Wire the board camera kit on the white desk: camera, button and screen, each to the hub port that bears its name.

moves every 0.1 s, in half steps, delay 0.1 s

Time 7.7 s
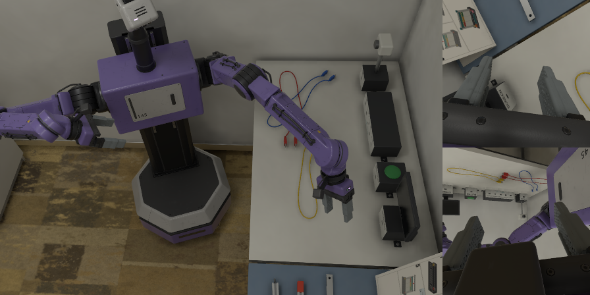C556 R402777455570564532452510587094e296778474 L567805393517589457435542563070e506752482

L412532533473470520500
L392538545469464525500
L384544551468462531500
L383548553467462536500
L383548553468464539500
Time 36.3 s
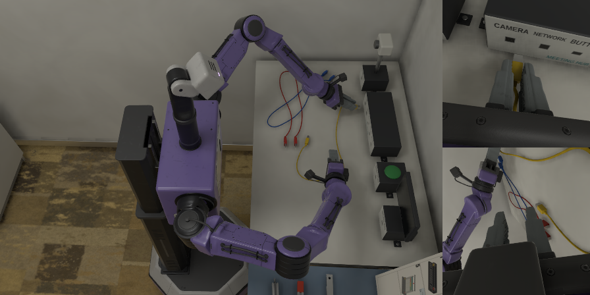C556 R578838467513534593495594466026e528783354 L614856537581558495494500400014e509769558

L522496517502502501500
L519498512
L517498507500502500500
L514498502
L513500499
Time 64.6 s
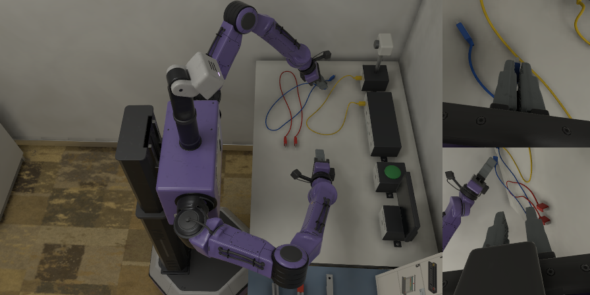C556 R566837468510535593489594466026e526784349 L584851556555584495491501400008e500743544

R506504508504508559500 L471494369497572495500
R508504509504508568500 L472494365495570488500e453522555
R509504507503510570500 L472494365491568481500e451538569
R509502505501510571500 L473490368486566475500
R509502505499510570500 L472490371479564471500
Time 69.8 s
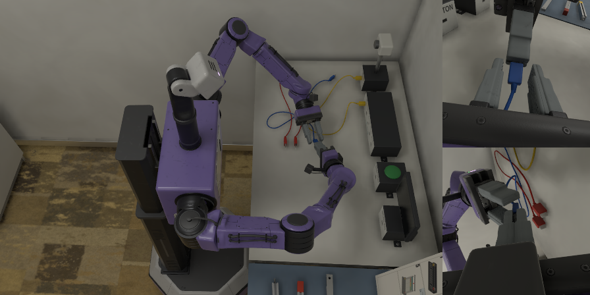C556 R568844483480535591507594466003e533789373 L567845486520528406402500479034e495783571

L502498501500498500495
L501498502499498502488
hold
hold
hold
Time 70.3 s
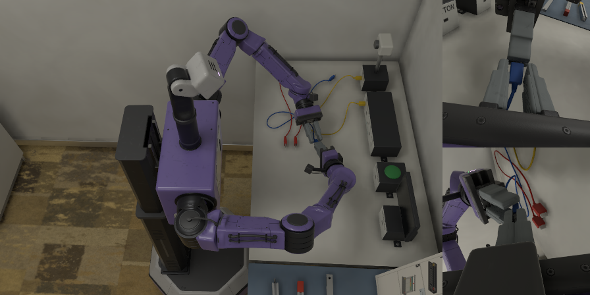C556 R568844483480535591507594466003e533789373 L567845487521528406402500478022e494783571

L500500500500500500478
hold
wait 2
R500498500500500500523
hold
hold
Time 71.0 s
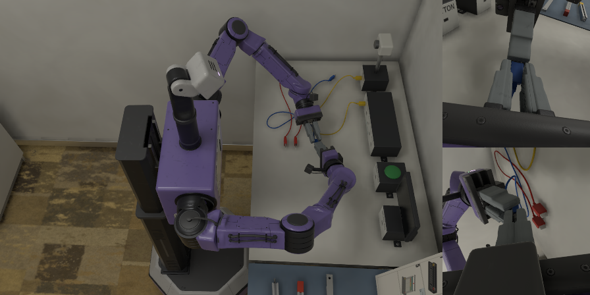C556 R568844483480535591507594466026e533789373 L567845487521528406402499478016e494783571

hold
R504492478
R513476441
R519462418 L505498504502492501500
R520456416 L512494508508478500500
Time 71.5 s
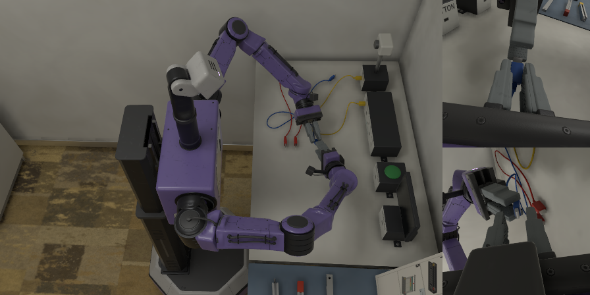C556 R569842479480535591507594466026e533788370 L568845487521528406402499478016e494783571

R514464437 L526492518512462503500e451512519
R506478464 L541494530515446504500e442514521
L556500543515436506500e452510515
L571506551516430509500e471502508
L581514559516426511500
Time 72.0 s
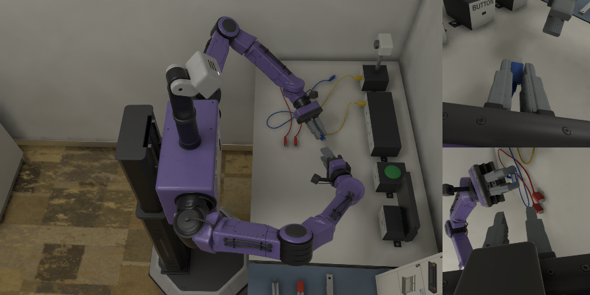C556 R571837469480535591507594466026e531783362 L575844492547536419414500450016e486784574

L587518567515426513500
L592524570515426515500
L596528573514426516500
L599532570512426518500
L598532565510426517500
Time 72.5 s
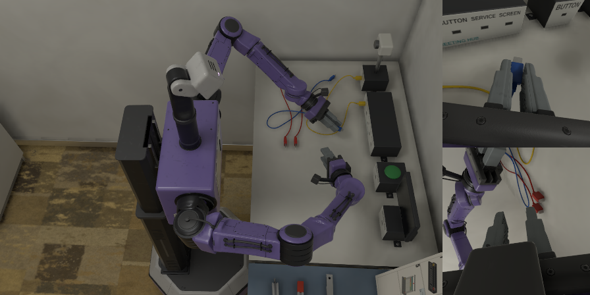C556 R571837469480535591507594466026e531783362 L593848505575549455448500414016e489783573

L593530554506430516500
L582526542504436516500
L569524528503452511500
L562522516502470507500
L548518505
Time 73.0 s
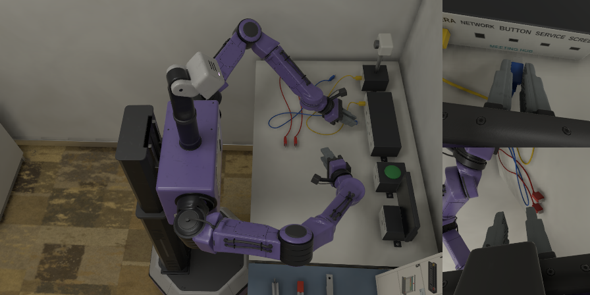C556 R571837469480535591507594466026e531783362 L610854515581558491489500401016e506779564

L531510501
hold
hold
hold
hold
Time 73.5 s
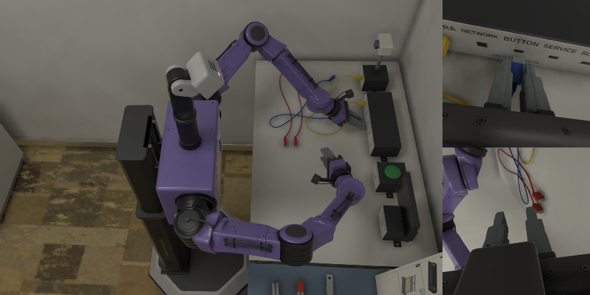C556 R571837469480535591507594466026e531783362 L615856515581559494493501400016e512779559

L506500500
L513500499498502501500
L515500498
L515500498
L513500498
L513498499
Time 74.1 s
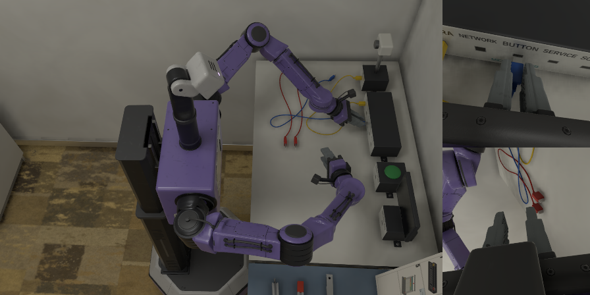C556 R571837469480535591507594466026e531783362 L617856515580559493492499400016e514778558

L513498499
L515498498
L519500499
L521500498
L523500498501500498500
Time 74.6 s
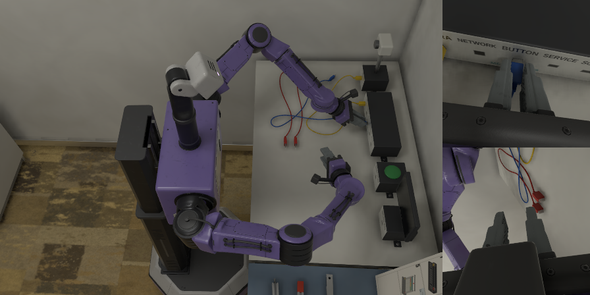C556 R571837469480535591507594466026e531783362 L619856515580560493492499400016e515778556

L525500499
R504502499 L524500496
hold
hold
hold
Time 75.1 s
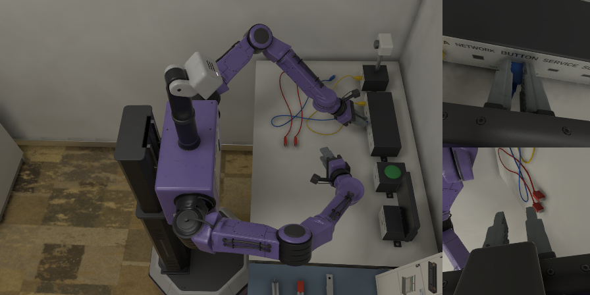C556 R571836469480535591508594466026e531783362 L620856515579561494492500400016e516778555

L511498499
L502498499
L498498499
L496498499
L496498499
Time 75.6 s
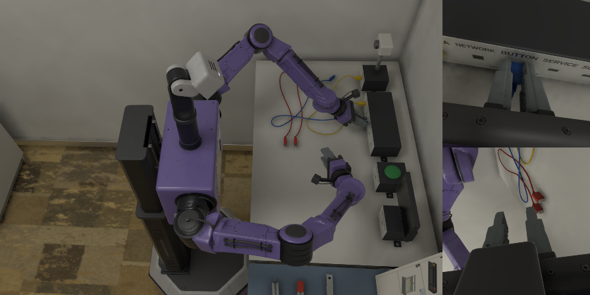C556 R572837469480535591507594466026e531783362 L620856515580560494492500400016e516778556

hold
hold
hold
L496498499500500500515
hold
hold
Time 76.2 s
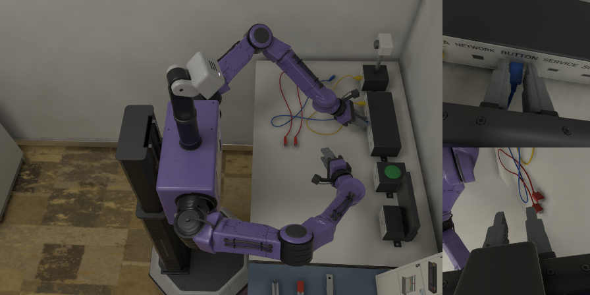C556 R572837469480535591507594466026e531783362 L620856515580560494492500400030e515778556

hold
L493488509500498500500
L478462525500494500500
L463440558500482500525
L450434594501466498500
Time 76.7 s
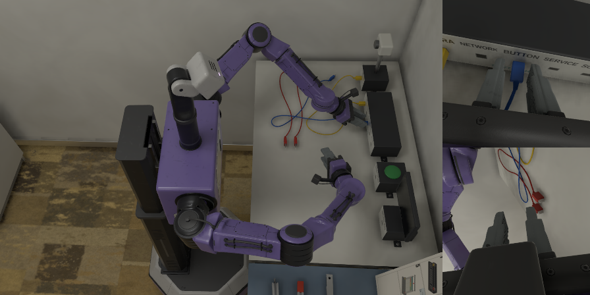C556 R572837469480535591507594466026e531783362 L618854516580560495493500400031e514777557

L447444628501454498500
L447462649501448498500
L450476660500446500500
L451488665500446500500
L452500667500446500500
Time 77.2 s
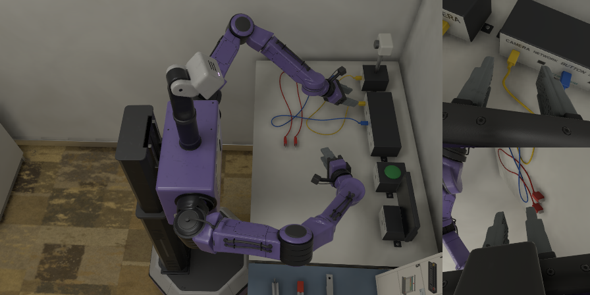C556 R571837469480535591507594466026e531783362 L608843544579558520525500403056e496777569

L454510668501444498500
L457522656502442499500
L463528635502442499500
L471532602502450499500
L480532569502462499500
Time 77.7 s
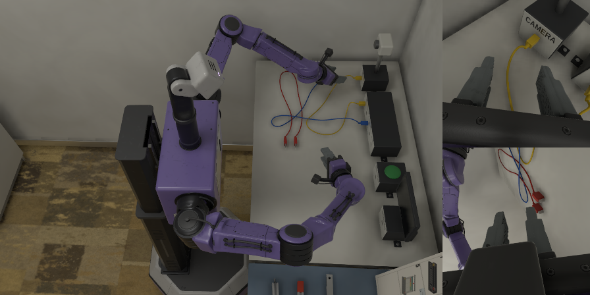C556 R571837469480535591507594466026e531783362 L601846572568558545556499417056e490781572

L487528540502476499500
hold
L496508507500494500500
hold
hold
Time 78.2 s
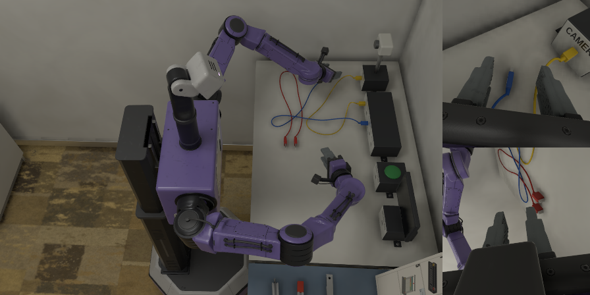C556 R571837469480535591507594466026e531783362 L598850581560557557569500428056e494781571

hold
L502518507499504502467
L505534512499510502500
L505544512
L502542507
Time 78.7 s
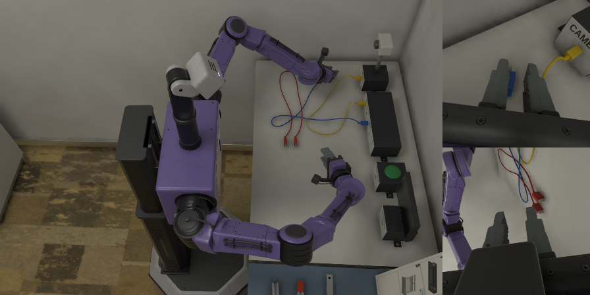C556 R571837469480535591507594466026e531783362 L598853582560558555568500426023e494781571

L501538502
L500534500500502500494
L500526500
L500518500
hold
